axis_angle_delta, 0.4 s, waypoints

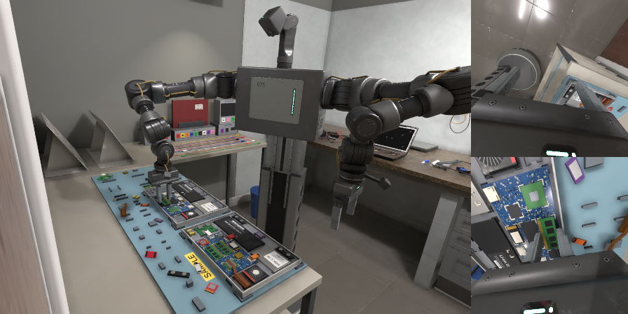R 425 -330 48, 0 0 -100, 91 -42 0, 29. L 398 338 159, 0 0 -100, 97 -26 0, 110. Base. Camera 1182 364 570, -85 -42 -32, -46 89 5

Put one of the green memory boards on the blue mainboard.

right position: 0.0 -0.3 -0.7; rotation: 0.04 -0.18 -0.98 0.1; gripper: 1.9
left position: 0.0 0.0 0.0
base: 0.0 0.0 0.0
